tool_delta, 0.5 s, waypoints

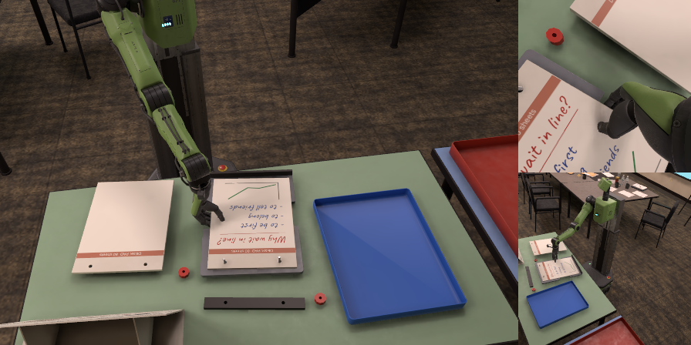R -136 1133 913, 67 74 -3, -74 67 3, 14, tips 16 39 123, 21 70 124, 4 65 125, -12 70 121. Base. Camera 1170, -1 71 70, 100 1 0

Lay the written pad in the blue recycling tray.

R502483483499500500486t501514495i500491498m500494498r500498500 B500500500
